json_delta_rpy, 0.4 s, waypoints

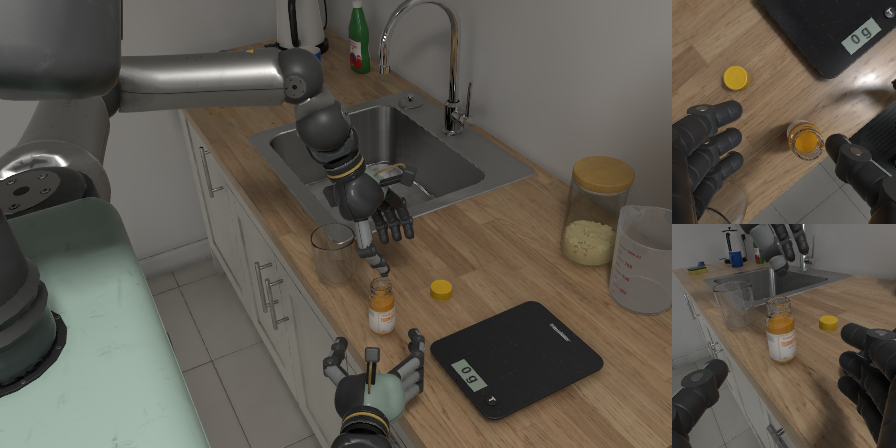R 420 277 91, 56 82 -15, 83 -56 0, 87, tips 0 -54 145, 23 51 147, 0 51 147, -23 51 147. L 511 402 153, 30 -24 -92, -69 -72 -4, 65, tips 0 42 145, 23 -40 147, 0 -41 147, -23 -40 147. Camera 123 -301 790, 32 74 -59, 90 -44 -7

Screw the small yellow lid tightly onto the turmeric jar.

{"right": {"position": {"x": 21.6, "y": 34.3, "z": -7.3}, "thumb": {"thumb_x": 0.0, "thumb_y": -0.1, "thumb_z": -0.1}, "index": {"index_x": 0.0, "index_y": 0.1, "index_z": 0.0}, "middle": {"middle_x": 0.0, "middle_y": 0.1, "middle_z": 0.0}, "ring": {"ring_x": 0.0, "ring_y": 0.1, "ring_z": 0.0}}, "left": {"position": {"x": 91.7, "y": 9.8, "z": -19.4}, "rotation": {"roll": 11.1, "pitch": 12.6, "yaw": -3.2}, "thumb": {"thumb_x": 0.0, "thumb_y": 0.8, "thumb_z": 0.0}, "index": {"index_x": 0.0, "index_y": 0.0, "index_z": 0.2}, "middle": {"middle_x": 0.0, "middle_y": -0.7, "middle_z": 0.0}, "ring": {"ring_x": 0.0, "ring_y": -0.7, "ring_z": 0.2}}}
